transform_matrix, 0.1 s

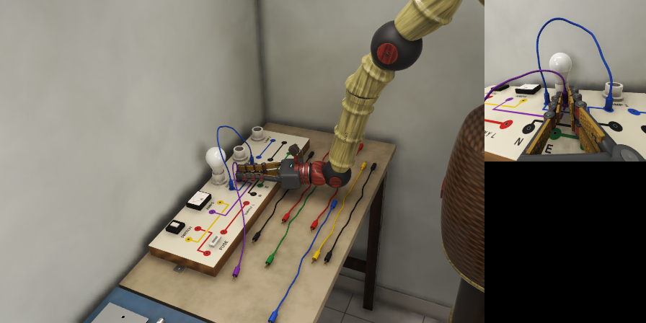R 754 3 62, 97 23 -9, 23 -97 0, 12. Base. Camera 145 1004 878, 43 -71 -55, -88 -46 -9
matrix: 0.092 0.230 0.969 0.754 0.018 -0.973 0.229 0.003 0.996 -0.004 -0.093 0.062; gripper: 0.012
base: 0.000 0.000 0.000

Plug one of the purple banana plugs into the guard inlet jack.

matrix: 0.094 0.230 0.969 0.755 0.018 -0.973 0.229 0.003 0.995 -0.004 -0.096 0.060; gripper: 0.027
